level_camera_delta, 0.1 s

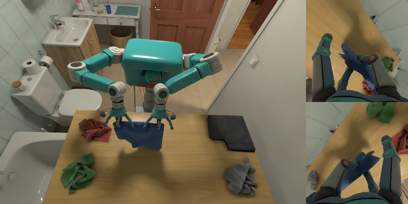R -152 750 350, -1 87 -50, 3 50 87, 2, tips 0 2 119, 76 0 122, 0 17 119, -77 0 122. L 62 750 345, -2 87 -50, 2 -50 -87, 3, tips 0 8 121, 76 0 122, 0 -8 117, -76 0 122. Base. Camera 1881, 4 82 57, 100 -4 0

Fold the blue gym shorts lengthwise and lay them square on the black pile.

R499501500500500500498t500523478i500500499m500466473r500500500 L501501500500500500497t500473476i500500500m500530473r500500500 B500500500
